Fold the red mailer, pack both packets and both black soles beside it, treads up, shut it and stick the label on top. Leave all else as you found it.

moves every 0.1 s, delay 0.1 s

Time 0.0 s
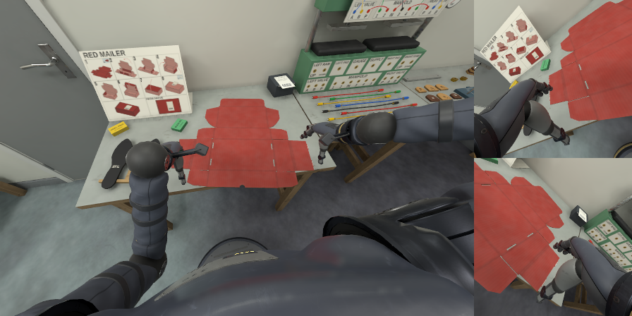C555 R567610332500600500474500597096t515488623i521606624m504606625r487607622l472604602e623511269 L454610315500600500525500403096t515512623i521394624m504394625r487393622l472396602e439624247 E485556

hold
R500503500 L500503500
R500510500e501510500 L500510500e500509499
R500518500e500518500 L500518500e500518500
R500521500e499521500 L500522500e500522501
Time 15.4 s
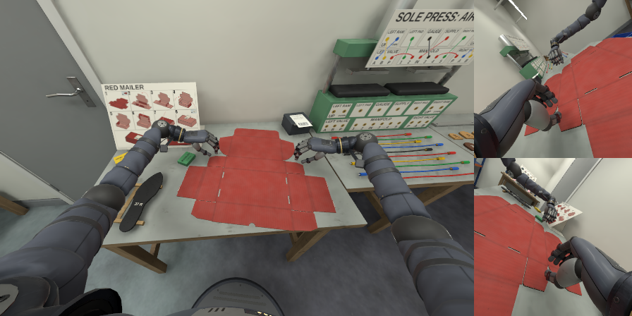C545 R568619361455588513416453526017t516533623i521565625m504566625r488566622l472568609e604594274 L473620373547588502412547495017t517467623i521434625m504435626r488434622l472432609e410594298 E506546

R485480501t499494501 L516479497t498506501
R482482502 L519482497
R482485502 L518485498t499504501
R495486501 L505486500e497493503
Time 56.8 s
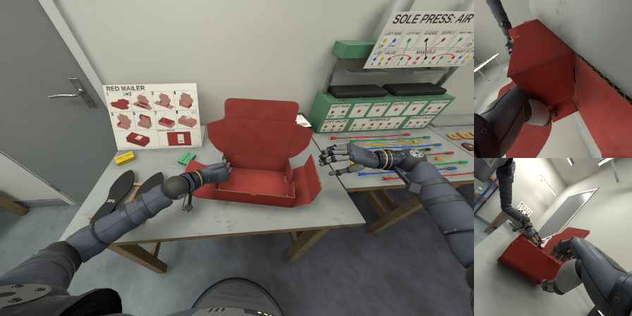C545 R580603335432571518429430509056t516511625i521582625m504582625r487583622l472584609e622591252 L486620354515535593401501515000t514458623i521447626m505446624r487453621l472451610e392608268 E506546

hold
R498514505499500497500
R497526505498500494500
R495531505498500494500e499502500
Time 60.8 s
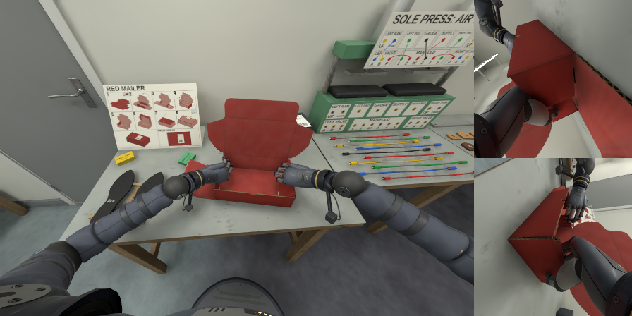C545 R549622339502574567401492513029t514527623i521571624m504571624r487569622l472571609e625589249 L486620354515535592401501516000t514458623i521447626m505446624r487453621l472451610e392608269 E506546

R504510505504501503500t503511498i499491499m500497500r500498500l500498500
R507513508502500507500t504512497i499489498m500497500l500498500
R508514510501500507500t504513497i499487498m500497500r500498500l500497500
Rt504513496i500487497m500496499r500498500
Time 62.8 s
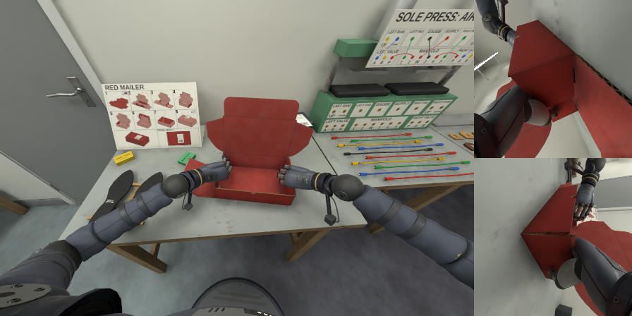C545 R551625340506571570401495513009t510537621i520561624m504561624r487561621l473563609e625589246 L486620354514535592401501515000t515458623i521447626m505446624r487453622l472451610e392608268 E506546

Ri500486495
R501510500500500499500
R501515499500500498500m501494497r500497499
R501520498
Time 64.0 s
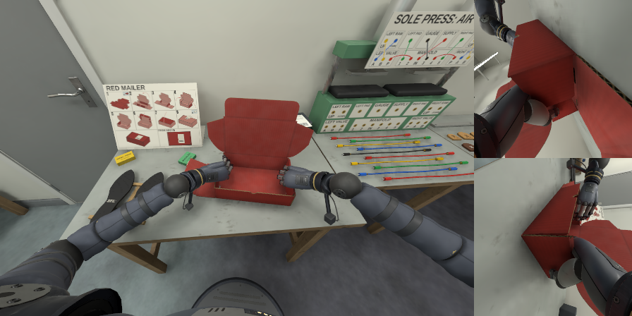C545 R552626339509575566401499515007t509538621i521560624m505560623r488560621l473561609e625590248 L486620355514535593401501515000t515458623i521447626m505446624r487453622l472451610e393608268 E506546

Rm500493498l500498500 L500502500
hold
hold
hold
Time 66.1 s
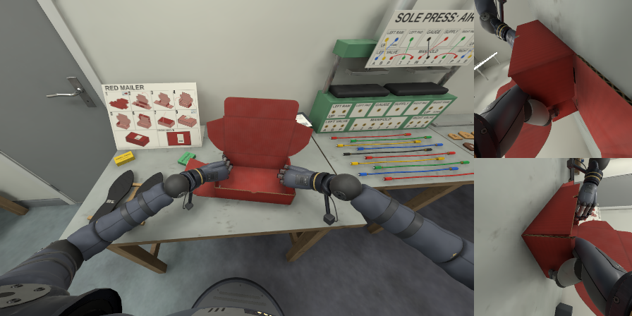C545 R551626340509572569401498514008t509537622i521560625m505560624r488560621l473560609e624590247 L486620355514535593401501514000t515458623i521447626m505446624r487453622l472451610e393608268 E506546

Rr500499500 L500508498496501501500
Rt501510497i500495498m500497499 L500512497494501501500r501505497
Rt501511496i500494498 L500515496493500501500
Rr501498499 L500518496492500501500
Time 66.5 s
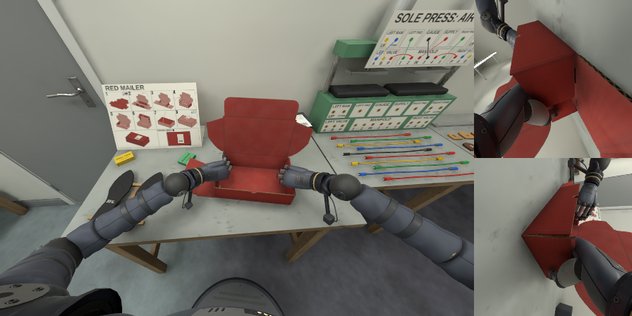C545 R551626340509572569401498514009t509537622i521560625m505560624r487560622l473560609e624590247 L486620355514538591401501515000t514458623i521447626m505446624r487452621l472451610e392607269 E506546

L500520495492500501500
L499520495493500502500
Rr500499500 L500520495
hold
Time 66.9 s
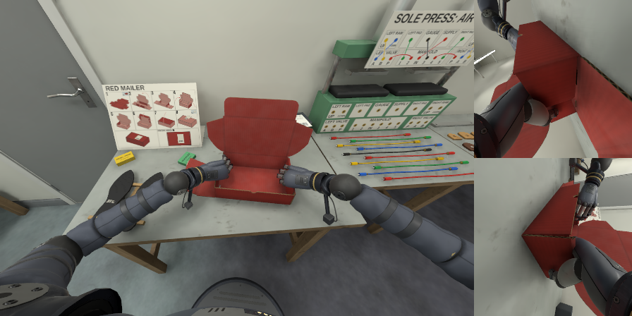C545 R551626340509572569401498515008t508537622i521559624m505560624r488560621l473560609e624591247 L486621355514541590401502515000t513458623i521447626m505446624r486452621l472451610e392606270 E506546

Rt501511497
Rt501514495i499493498m500496499r500498499
Rt503524490i499488496m500494498r500496499
R500503501t504527488i499487495m500493497
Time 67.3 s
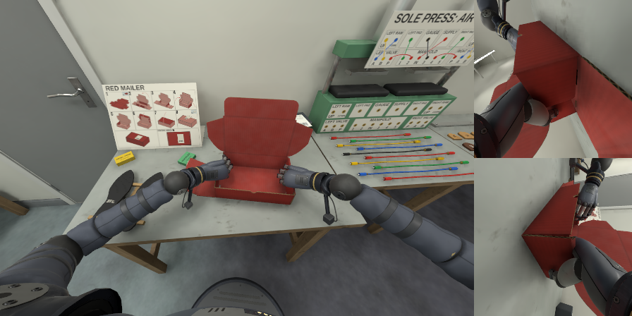C545 R551626340509572569401498515007t508538622i521559624m505559624r488559621l473560609e624591247 L486620355514541590401501515000t513458623i521447626m505447624r486452621l472451610e392606270 E506546

R500505501502499501500t504527488i499487495m500493497l500499500
R499508501503498501500t504527488m500493497r501496498l500498500
R499511501503497501500
R499514501503496501500t504528487
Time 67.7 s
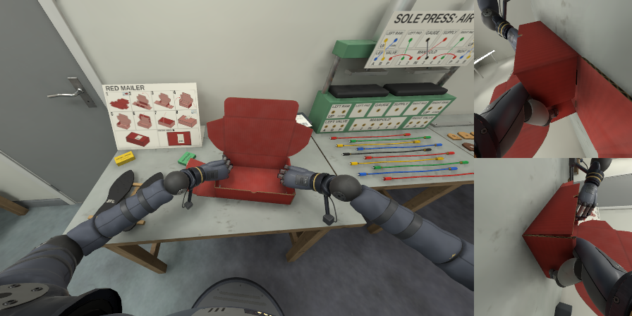C545 R551626340508571570401497514004t508538622i520556624m504557624r488558621l472559609e624591247 L486621355514541590401501514000t513458623i521447626m505447624r486452621l472451610e392607271 E506546

R499517501503496500500t511529487i500488495m500495498r500498499l500498500
R499521501503497499500 Lt506471485r502504499
R499524501503497499500
R500528501503497499500t508523491i499491497m500497499
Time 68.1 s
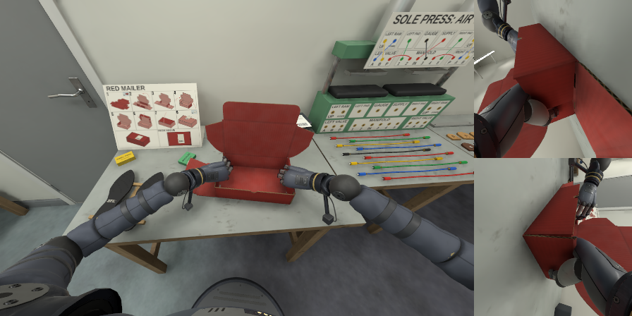C545 R551627341508571570401497514004t508537623i521555624m504556624r488557621l472557609e624591248 L486622354514542590401501515000t514459623i521447626m505447624r487453620l472451610e392607271 E506546

R500528501t503508498i500497499m500499500r500499500l501500500
Rt508504500i500503501m500502501r499502501l500499500
Rt509517495i500496498m500499499r499501500
Rt510531488i499490496m500495498r500498500l500498499
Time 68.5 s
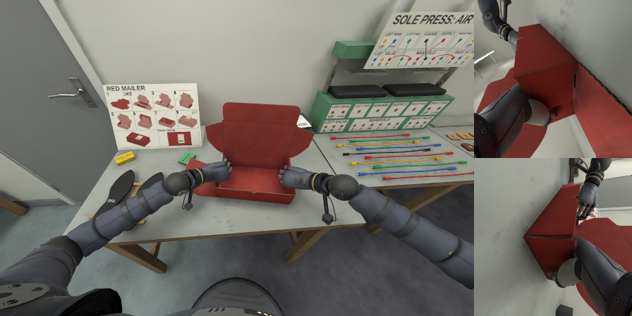C545 R551627341507572569401497513008t509533624i521556624m504557624r488558621l472557609e624591249 L487622354514542590401501515000t514459623i522447626m505447624r487453621l472451610e392607271 E506546

Rt510536484i499487494m500494497r500497499
Ri499489495
Rr500498499
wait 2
Rt509530488i501492497m501497499r500499500 L499517501
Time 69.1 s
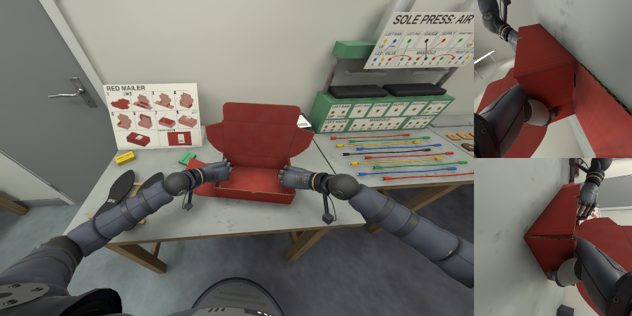C545 R551627341508572569401498513004t509535624i519553623m504555623r487556620l472556609e624591249 L487622354514542590401501515000t514459623i522447626m505447624r487453621l472451610e392607271 E506546

R501526501t507521493i501495498m500498500 L498518501497499501500
Rt502507498i500498499m500499500r500499500 L497519500498499501500
R501527501t500501500i499500500m500500499r500500499 L496520500498499501500
R501528501505498498500t500501500 L496520499499498501500
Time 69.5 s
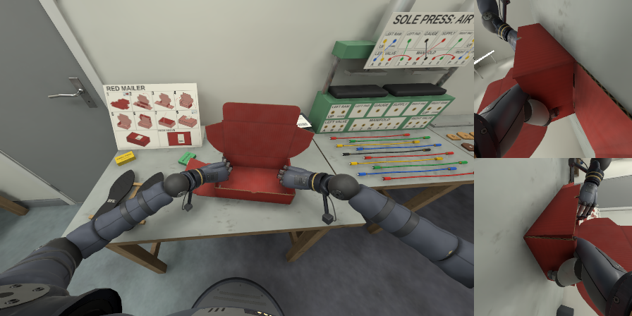C545 R551627341507572569401497513006t508533624i520554623m504555623r487555620l472555609e624591249 L486622354513541590401501514000t514459623i522447626m505447624r487452621l472451610e392607270 E506546

R502530501505498496500 L496521499
Rm500499500r500500501
Rt502505499i500498500
R505528503t503506499i500497500
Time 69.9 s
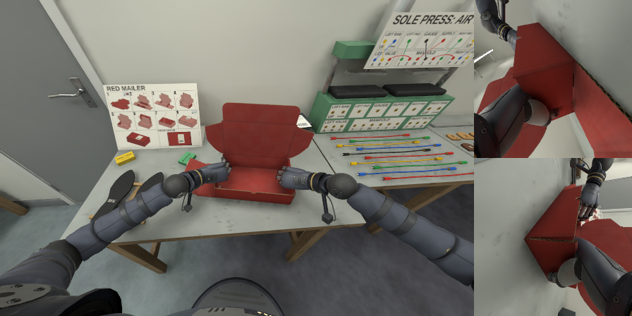C545 R550628341507574567401499512009t506530625i520554623m504554622r487556620l472555609e624591250 L485622354512541591401500513000t514459623i521447626m505447624r487452621l472451610e392608269 E506546

Rt504508498
Rt504509498i500498499
Rt505509498
Rt510508499i501504502m500505503r500501501l500503501 Lt504477489i498516493m500506497r501503499
R505527503508499500500t511509499i502505502m500504503r500503501l500505501 L498520504t501492497i499506498m500502499r500501500
R505527503508499501500t509508499r500500501l500502500 L499519507500500500500t500501500i500499500m500499500r500499500l500499500
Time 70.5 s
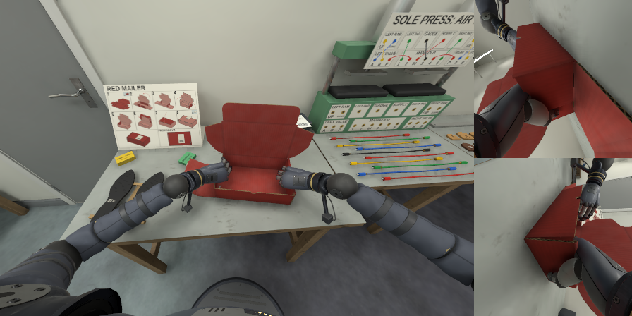C545 R550628341508574567401499512008t508531624i520553624m504555623r487556621l472556609e624591250 L485622354512541591401500513000t514459623i521447626m505447624r487452621l472451610e392608269 E506546

R505527503507499501500t504507499m500500501r500501500l500502500 L499519510t500502500i501498500m500498500r500498500l500497500
R505527503507499501500t504509499m500499500 L499518511t500499500i501499500m500499500r500499500l500499500
Rt505510499l500501500 L499516510t501500500i500498500m500498500r501500500l500498500
R505527503507498500500t505512498 Lt501504500i500492500m500493501r500495500l500492500
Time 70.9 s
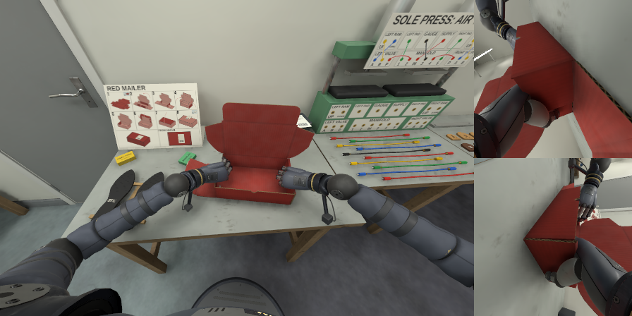C545 R550628341506573568401497512012t512530625i521557625m504557626r487557621l473559609e624591249 L485623355512543590401501512002t514463624i521446626m505445624r486449622l472449610e393607271 E506546

Rt506513497 Lt501507500i500491500r501488499l500488500
Rt506514497 Lt501508500i500493500r501487499
Rt506515496 Lt501507500i500498499m500498500r501493500l500493500
Rt506515496
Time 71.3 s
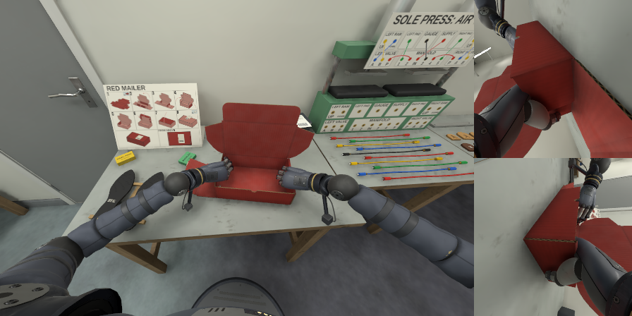C545 R550628341507573568401497513011t513531626i522557625m504557626r487558621l473560609e624591249 L485623355511544589401501512016t515469624i521437626m505439625r487438621l472439610e393607271 E506546

Rt506516496
Rt506517495 L500510505503500500500t500503500i500497500m499497500r500498500l501497500
L499499504502500500500
Rt507518494 L498486503499500500500t500505500i500496500m500495500r500496500l500495500
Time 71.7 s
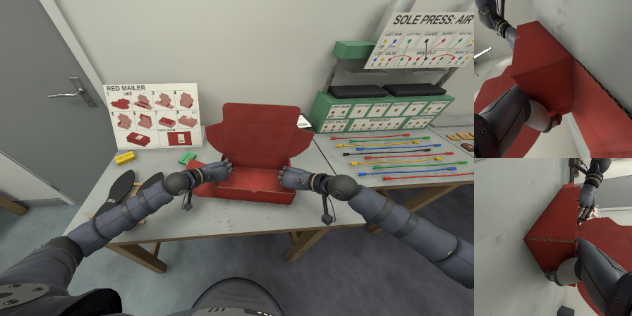C545 R550628341507573568401497513010t514532626i522557625m504557626r487558621l473560609e624591249 L485623355511545589401501512021t515474624i521437625m504437625r488436621l472435610e393607271 E506546

Rt507519494 L496476500491500500500
Rt507519494 L494473496482500500500i500495500m500495500r500495500l500495500
L487475495476501499500t500499500
Rt507519494 L478479498474501498500t500501500i500495500m500495500r500495500l500496500e486470513
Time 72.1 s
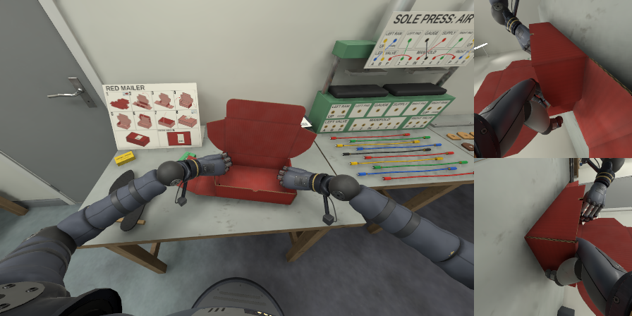C545 R551628340506573569401497512008t514534625i522557625m504557626r487558621l473560609e624590248 L483614352511557582401502512031t515478624i521432625m504432625r488431621l472429610e389600276 E506546

Rt507519493 L461487505472502496500r500497500e486479501
L447493510471503494500t500503500i500497500m500496500r500497500l500496500e486483495
Rt507520493 L445499512470504492500i500498500r500498500
Ri499499500 L450504512470505490500t500503500i500497500m500497500r500497500l500497500
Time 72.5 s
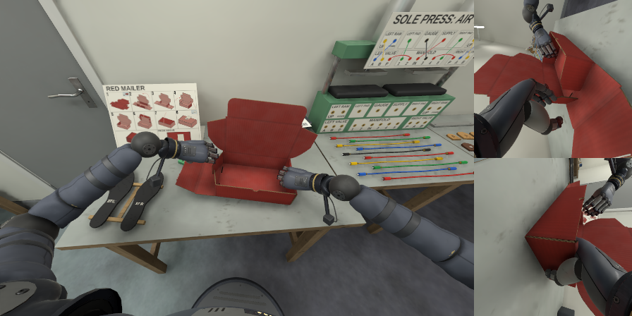C545 R551628340506573569401496512007t515535625i522558625m504557626r487558621l473560609e625590248 L467609351516583553401512512037t515479624i521427625m504427625r488427621l472425610e383590278 E506546

L459509511469506489500
Rt507520493 L468512510471507490500
L482510507481505493500
L494506505492502498500
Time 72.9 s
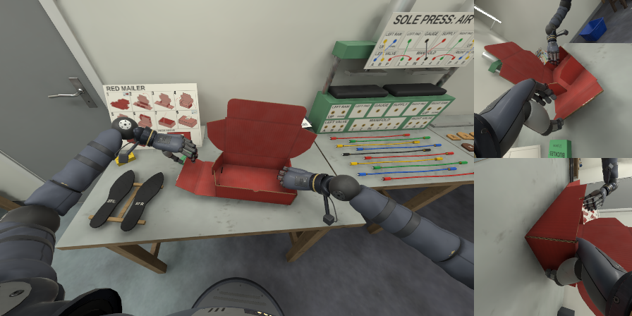C545 R551628340505573569401496512007t515535625i521557626m504557626r487558621l473560609e625590248 L450611353533594512406532512042t515482624i521424625m504424625r488424621l472422610e385588283 E506546

hold
Rt508521493i501500500
Rt508521493 L501503504499500500500
Rt508521492
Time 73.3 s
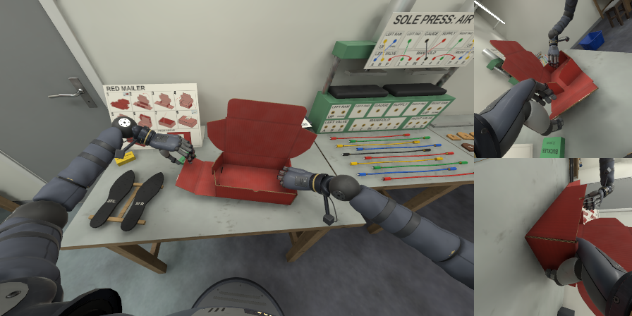C545 R551628340505573569401496512007t515535625i521557626m504557626r487558621l473560609e625590248 L448612353535594505407534511042t515482624i521424625m504424625r488424621l472422610e386588284 E506546

Rt503508498i500494500m500495500r500495500l500495500
Rt501504499m500499500
Rt501508498i499497498m500499499r500494500l500494500
Rt503522492i499492495m500497497r501497499
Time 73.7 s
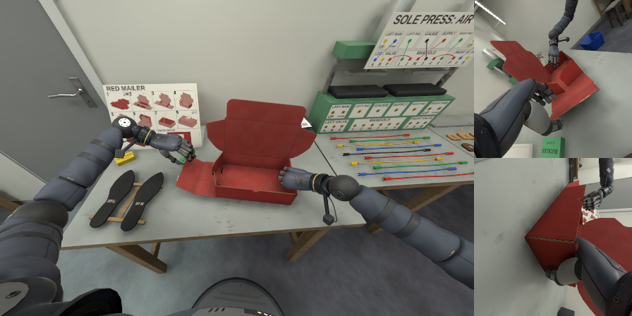C545 R550628340505573569401496511007t514533625i522555626m504555626r487554622l472556609e625590248 L448612353535593505407535511042t515482624i521424625m504424625r488424621l472422610e387588284 E506546

Rt505535485i499487493m500493496r501496498
Rt506539482i499485493m500493496r501495498
R502527503506499498500r500496498
R501529503506499494500l501498499
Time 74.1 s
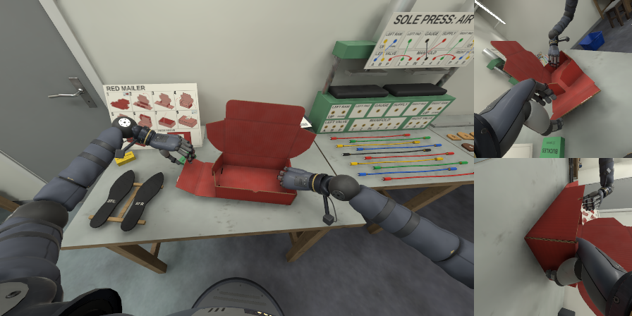C545 R550628340505573568401496511004t513534625i522552624m504553624r488553622l472553609e625590248 L448612353535594505407534511042t515482624i521424625m504424625r488424621l472422610e386588284 E506546

R501529503506499493500
Ri497487494
Rm501495498
hold
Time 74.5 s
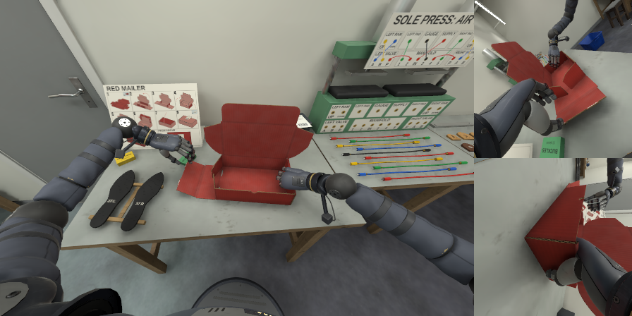C545 R550628340510573568401503511004t513534625i521552624m504553623r487552621l473552609e624591250 L448612353535594505407535511042t515482624i521424625m504424625r488424621l472422610e387588284 E506546

hold
R503523503t505530488i501488495m500496498r501497499 L516502502510497502500t500498500i500503500m500503500r500503500l500502500
R504518503507498501500t502512496i501496498m500498499r500499500l501500500 L531502500520494504500t500494500m500501500r500505500l500505500
R504513503507497502500t500499500i500501500m500501500r500501500l500501500 L537501498524493505500t500497500m500503500r500503500l500501500
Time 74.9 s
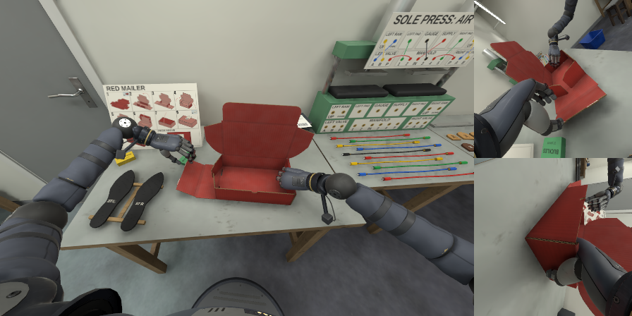C545 R550629340510573567401503511004t512534625i519552624m504553624r487552621l473552609e624591250 L450612353534593510406533511042t515481624i521425625m504425625r488424621l472423610e386588283 E506546

R505509503507497502500t500499500i499502500m500502500r500502500l500502500 L536499499525493505500t500496500i499502500r500505500l500505500
R504508503 L536500499526493504500t501487497i499508498m500505499
R504509502506499501500 L536501498525493504500t500497500i500505500m500505500r500505500
L536505497525493504500t500499501l500504500
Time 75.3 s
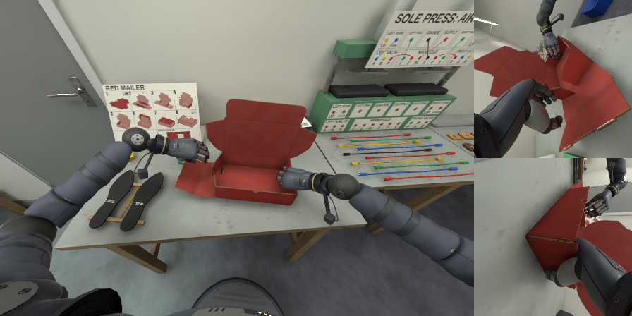C545 R550628339506572569400500508009t513531625i519555624m504555624r487554621l473553608e625590248 L465611352525585546403522511030t515474624i521430625m504428625r488430621l472428610e383591275 E506546

Rm500499500 L534511497523494503500t499502502i500502501m500504501r500502500
L524521497515497502500t500495499i500502499m500501499
Rt499502499i500499500 L515528497506499501500t501484496i500508498m500505499
L516522493t500501500i500500501m500501500
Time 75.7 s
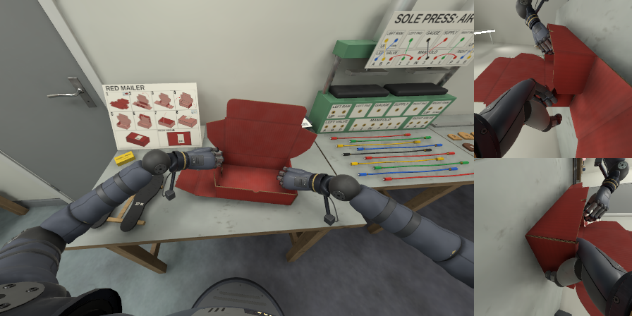C545 R550628340506571570400499508009t513531625i519555624m504554624r487554621l473554609e625590248 L477615352516568572401514509023t515472624i521434625m504433625r488433621l472432610e386599272 E506546

Ri500499500 L523510490i500498501
Rt499504499 L529503492
R503510501 L531502496500500500500t500503501m500499501
Rt499504499 L530501503
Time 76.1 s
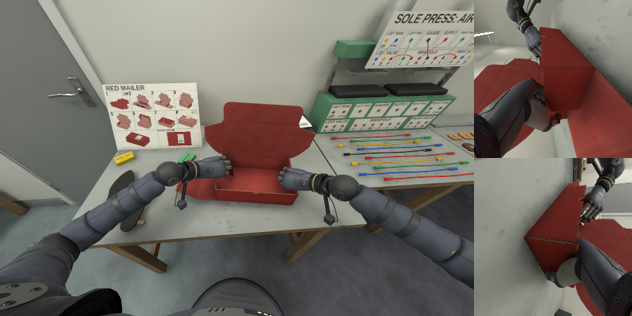C545 R550628340506571570400500509009t512531625i519554624m504554624r487554621l473554609e625590248 L486620348516567572401514509022t515471624i521435625m504435625r488434621l472432610e392606272 E506546

L529500509
L527500515
Rt499505499 L522500516
L504502504
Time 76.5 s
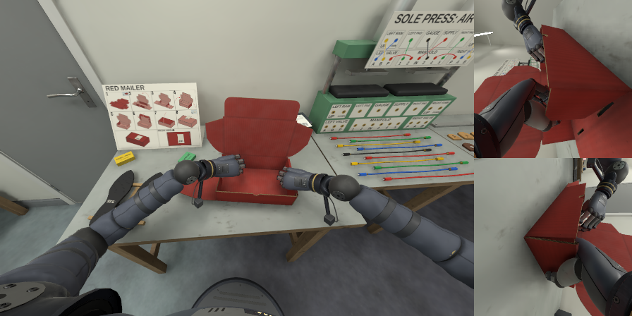C545 R550628340506571570400500509008t512531625i519554624m504554624r487554621l473554609e625590248 L498620351516567573401514509022t515472625i521434625m504435626r488434621l472432610e404611278 E506546

L487502490
L476501486
Rt500505499 L473501490
Rt500506499 L472500497
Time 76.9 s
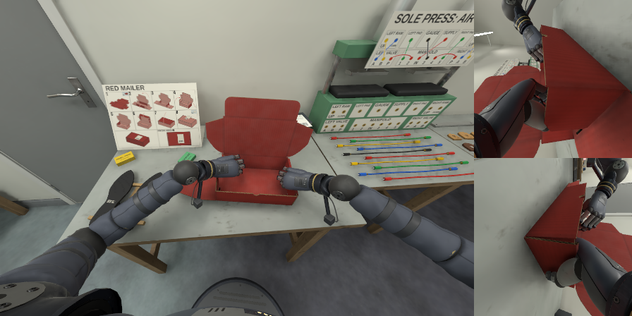C545 R550628340506571570400500509008t512531625i519554624m504554624r487554621l473554609e625590248 L495620349516567573401514509023t515472625i521434625m504435626r488434621l472432610e400610275 E506546

Rt500507498 L473497501
L481485503
Rt500507498 L489473502497500500500
Rt500507498 L493474497486502501500
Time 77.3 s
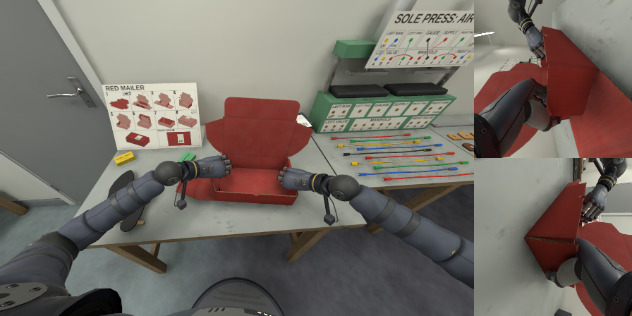C545 R550628340506571570400500509008t512532625i519554624m504554624r487554621l473554609e625590248 L484617348516567573401514509023t515472625i521434625m504435626r488434621l472432610e390603272 E506546

Ri500499499 L494482490475504502500
Rt500508498 L494490486468504503500e504483525
L494496485466505503500
Rt500508498i500498500 L496503486467505503500
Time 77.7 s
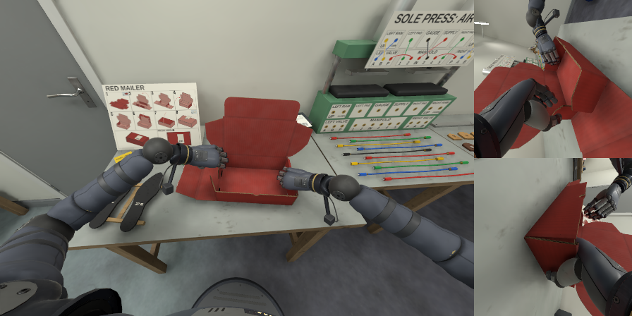C545 R550628340506571570400500509007t512532625i519554624m504554624r487554621l473554609e625590248 L480609343517586548401514509023t515472625i521434625m504435626r488434621l472432610e389595281 E506546

L497510488471504503500
Rt500509498 L500521492480503502500
L504528497490501501500
L517522501
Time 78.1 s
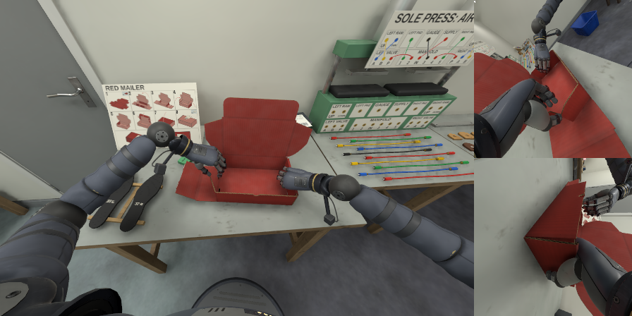C545 R550628340506571570400500509007t512532625i519554624m504554624r487555621l473554609e625590248 L479613336515598510401514509022t515472625i521434625m504435626r488434621l472432610e393593287 E506546

Rt501509497m500500499 L530509502499500500500
L536502498
L534501490
Ri500498499r500498499 L530501482
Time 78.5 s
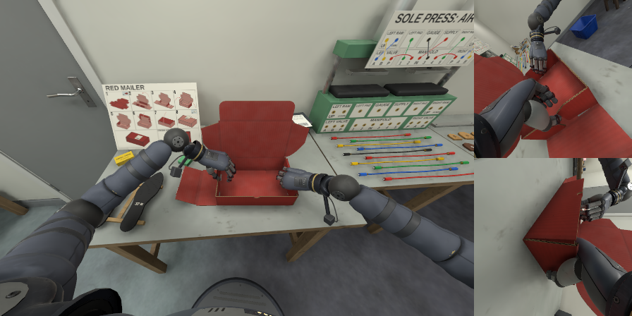C545 R550628339506571570400500508006t512533624i519554625m504555623r487556622l473555609e625590248 L489619335515599506401514509023t514472624i521434625m504435626r488434621l472432610e400597290 E506546

Rm500498500l500498500 L524501479t502500500
Rt502508498 L507501494
Rt504507499i502500500m500502501r501499500l500499500 L490500513t502500500
Rt504510498i502498500 L479500520
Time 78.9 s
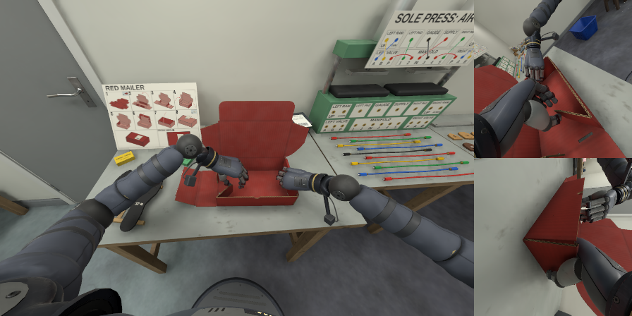C545 R550628340505571571400500508006t512534624i519554624m504555624r487556622l473555609e625589248 L498619329515599507401514509022t515472624i521434625m504435626r488434621l472432610e404599291 E506546

Rt503511497m500501500 L476500516
Rt502509497 L473499510t499500500
Rt502507498i500499499 L473496506
Rt502506499m500501501 L479483503
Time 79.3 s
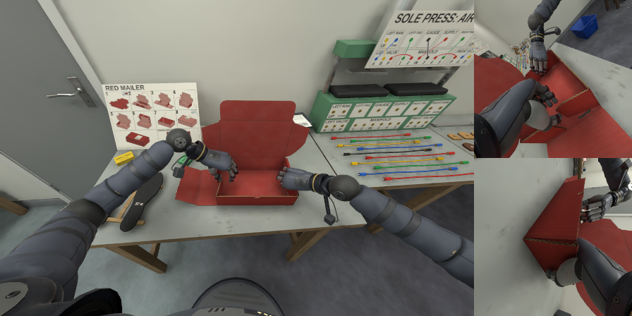C545 R550627340505570571400500508007t513534624i521555625m504557624r488556622l473555609e625589247 L488618336515599507401514509023t516472624i521434625m504435626r488434621l472432610e399597289 E506546

Rt502505499 L484471503500500499500t500503500i500498500m500497500r500498500l500497500
Rt502507498l500499500 L478476508500500497500
L467490513499500495500t500504500i500497500m500496500r500496500l500496500
Rl501499500 L461500516499500494500t500503500i500497500m500497500l500497500
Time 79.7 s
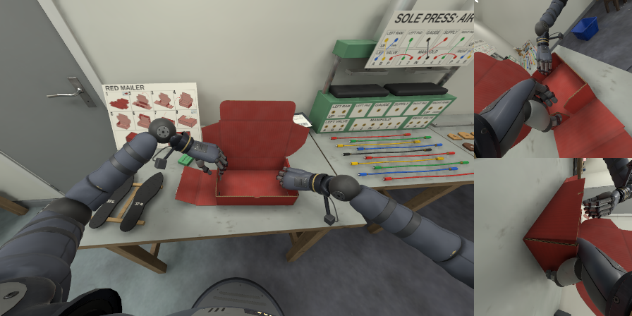C545 R550627340505570571400500508008t513534625i521555625m504558625r488556622l473555609e625590248 L478609337517598507402516509026t515474625i521433625m504432626r488432621l472430610e393592288 E506546

L461504517499500493500t500503500i500496500m500497500r500496500l500497500
Rt502508498 L462506517499500493500t500504500i500496500m500496500r500496500l500496500
L462506517499500494500i500497500
Rt502509498i500498500 L461506517499500494500t500504500i500496500m500496500r500496500l501496499
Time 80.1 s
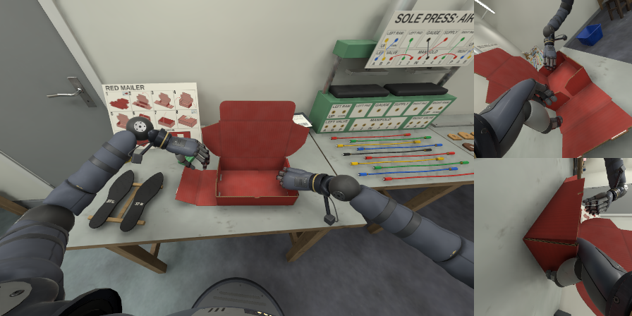C545 R550627340506570571400500508008t513534624i521555624m504558625r488556622l474555610e625590247 L462610344527596506404527509034t515478624i521428625m504428626r488428621l472426610e388591282 E506546

L463506516499500494500
Rt502508498m500499499 L478504510l500498500
Rt502507498i499499499m500500499 L494502504500500499500
Rt502506499
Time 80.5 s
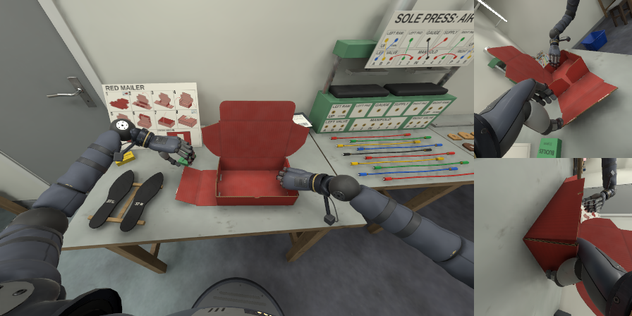C545 R550627340506570571400500508007t513534625i521554625m504558625r488556622l474555610e625590247 L448612350535593505407535508042t515481624i521425625m504425626r487424621l473422609e386591281 E506546

Rt501505499i500501500m500501501
Rt501506498i500499500
Rt502508498i500498500
Rt503507498l499499500 L501501501
